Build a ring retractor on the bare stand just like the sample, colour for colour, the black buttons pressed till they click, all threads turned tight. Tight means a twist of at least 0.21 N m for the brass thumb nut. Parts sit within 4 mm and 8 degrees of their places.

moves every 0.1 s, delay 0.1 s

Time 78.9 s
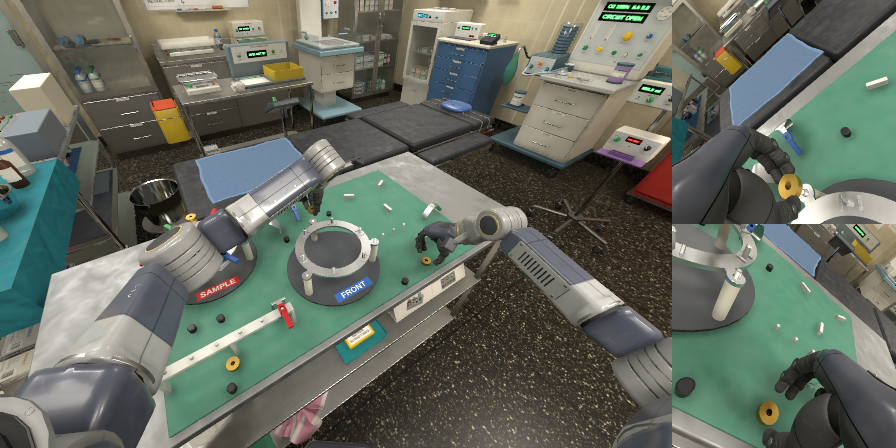C543 R566637371500600500452500588040t515519625i524574625m506574625r490540566l478539560e609591277 L482614395499600500548501412019t515471623i523435625m506437625r490458556l478458551e436579320

L499513499
L499510499
L499507499
L499504499
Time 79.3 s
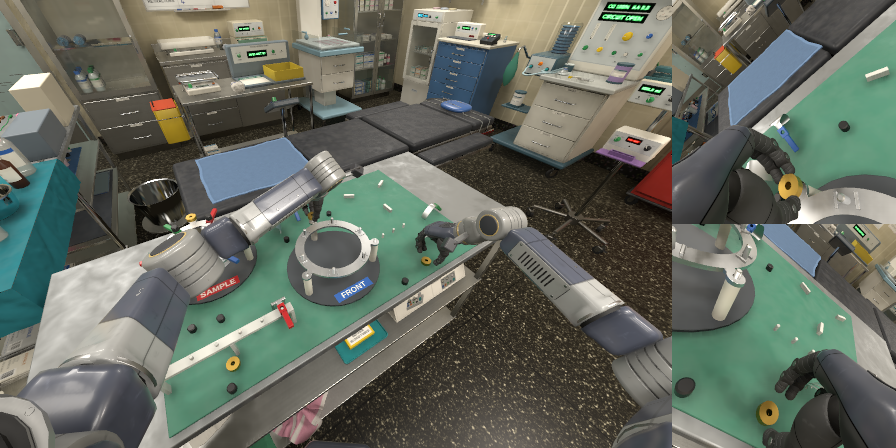C543 R566637371500600500452500588040t515519625i524574625m506574625r490540566l478539560e609591277 L482620395498600500548501412019t515471623i523436625m506437625r490458556l478458551e436582320

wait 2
Lt500494499i500503500m500503499
Lt500499500i500500501m500501500
Lt500501500i500498500m500498500
Lt500502500i500497500m500497500
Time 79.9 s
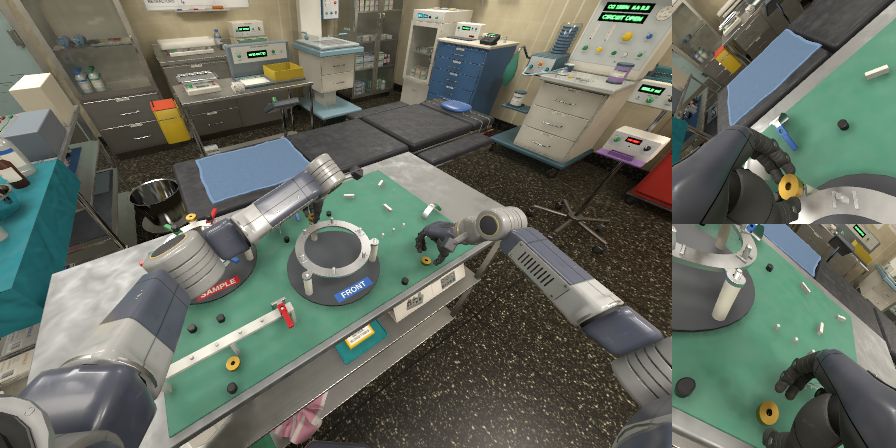C543 R566637371500600500452500588040t515519625i524574625m506574625r490540566l478539560e609591278 L482620395498600500548501412022t514473624i523435625m506437625r490458556l478458551e436582320

Lt500503500i500496500m500496500
Lt500507500i500493500m500491500r500501502l500501501
Lt501506500r500503503l501502505
Li500496500r500501506l500501503
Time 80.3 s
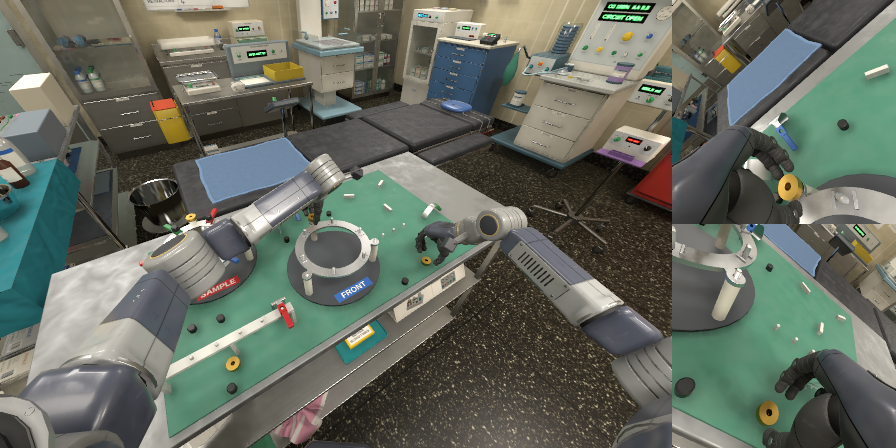C543 R566637371500600500452500588040t515519625i524574625m506574625r490540566l478539560e609591277 L482620395498600500548501412036t514479624i523428625m506428625r490459558l478459553e436582319

Lr500501504l501502505
Li500499500r500500503
Lm500499500r500500502l500501504
Lr500500502l500500502
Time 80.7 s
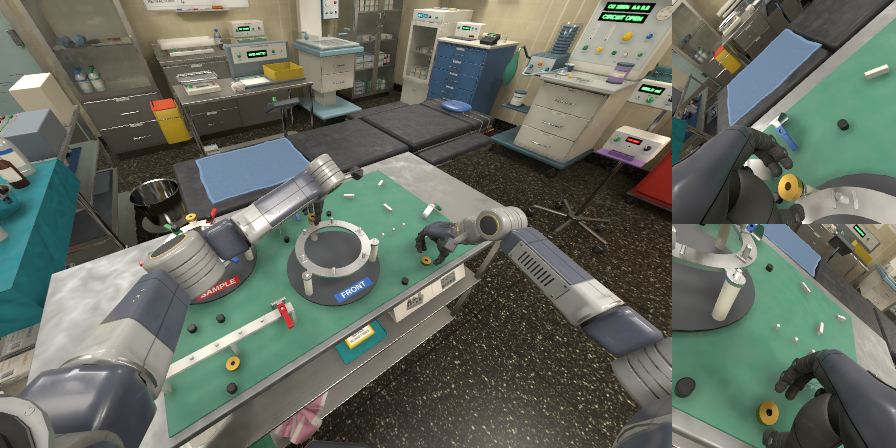C543 R566637371500600500452500588040t515519625i524574625m506574625r490540566l478539560e609591277 L482620395498600500548501412039t515480624i523426625m506426625r490460563l478461558e436582320

Lr500500502
Lr500500502
Ll500500501
Lr500500501
L498499501
L496498505500500498500
L492498506
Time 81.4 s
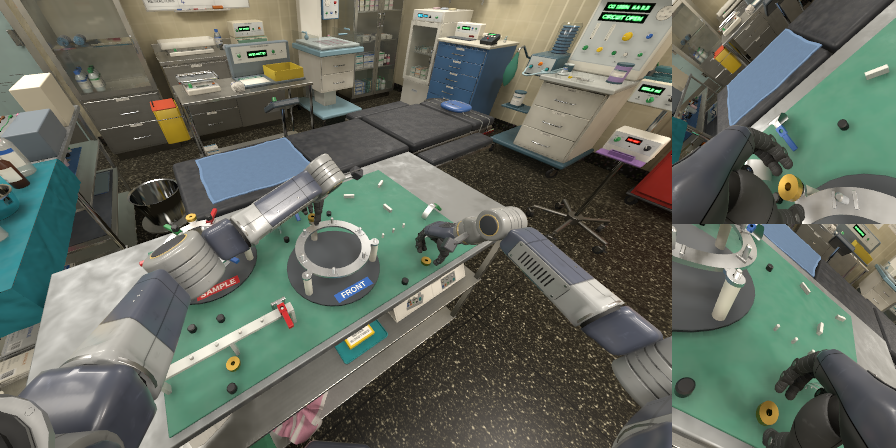C543 R566637371500600500452500588040t515519625i524574625m506574625r490540566l478539560e609591277 L481620396498600500548501412039t515480624i523426625m506426625r490460566l478461560e436581320

L486499504
L483499504t500499500
L484500507
L488500512t499493500m500500501
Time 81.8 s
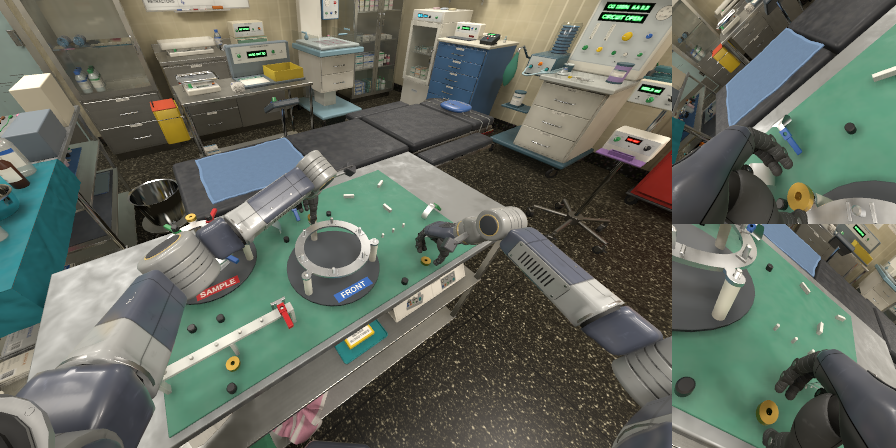C543 R566637371500600500452500588040t515519625i524574625m506574625r490540566l478539560e609591278 L477620398500600500548500412046t515487624i523426625m506426625r490460566l478461560e434582319

L494499516t501491500
R499500500 L503499515t503490500
L511499511t505491500
L516499505t506495500e516491504
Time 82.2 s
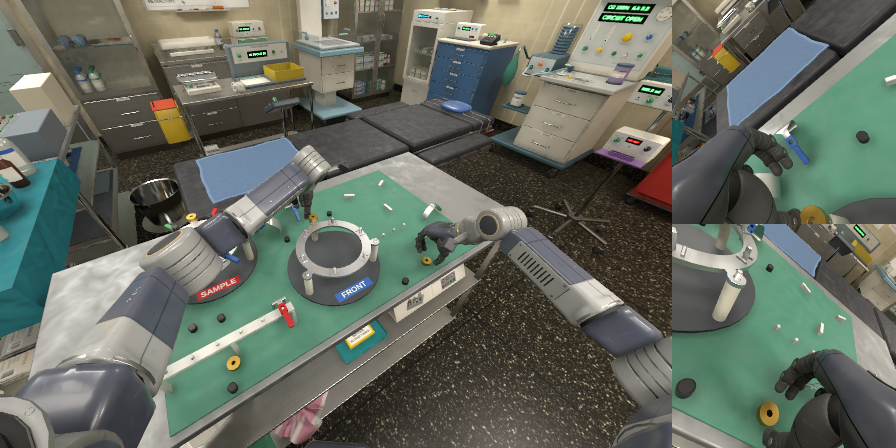C543 R566637372500600500452500588040t515519625i524574625m506574625r490540566l478539560e610591278 L476620404500600500548500412038t511479624i523426625m506426626r490460566l478461560e439579321

L518499497t506499500
L514499490t504502500
L508500485t502506501
L501500483t500509501
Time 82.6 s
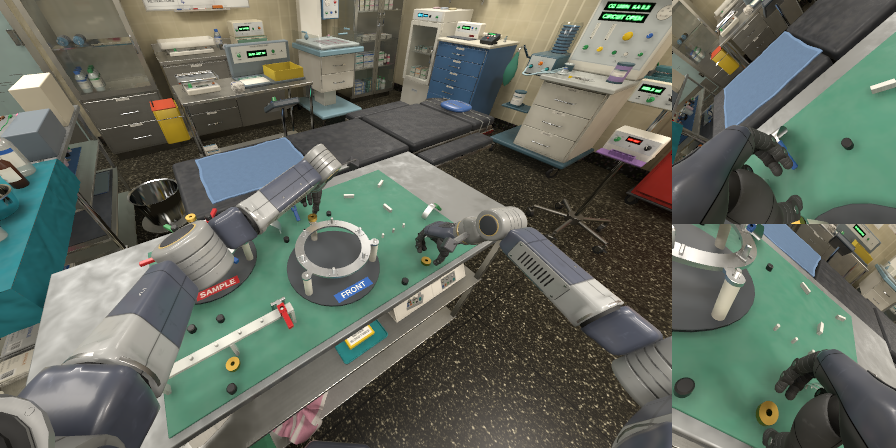C543 R566637371500600500452500588040t515519625i524574625m506574625r490540566l478539560e609591277 L482620403500600500548500412030t519471623i523426625m506426626r490460566l478461560e440578321

L494500484t498511501
L488501487t495511501
L483501492t492509501
L481500499t491504500
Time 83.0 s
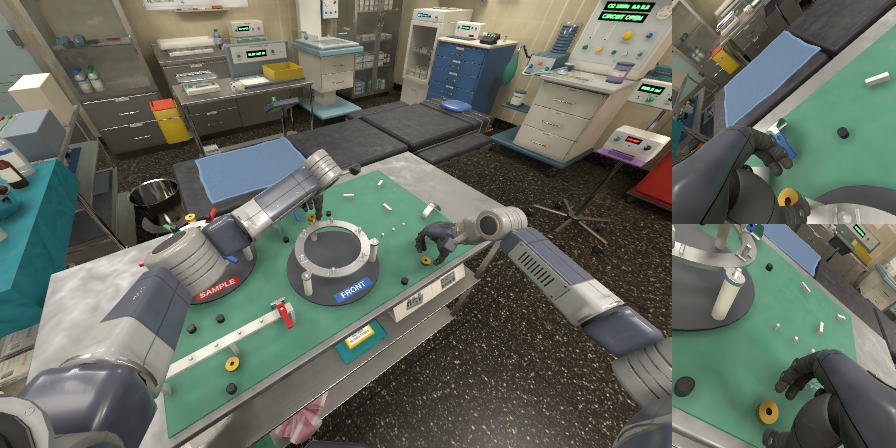C543 R566637371500600500452500588040t515519625i524574625m506574625r490540566l478539560e609591277 L480620398500600500548500412043t521484625i523426625m506426626r490460566l478461560e435581319

L483500506t492499500
L488500511t494495500
L494500515t497492500
L502499515t501490500
